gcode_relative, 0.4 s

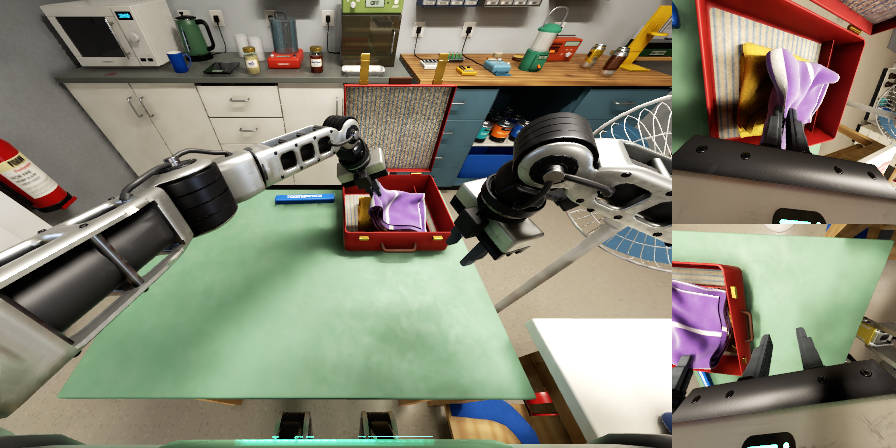R 352 -227 192, 10 0 -100, -96 -28 -9, 34. L 582 -107 131, 16 -46 -87, -10 -89 45, 7. Base. Head 0 49. Camera 118 0 527, 66 0 -75, 0 -100 0

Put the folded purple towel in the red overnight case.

T2 G91 G1 X1.0 Y20.0 Z-22.6 A6.7 B-0.5 C0.3 S4.8
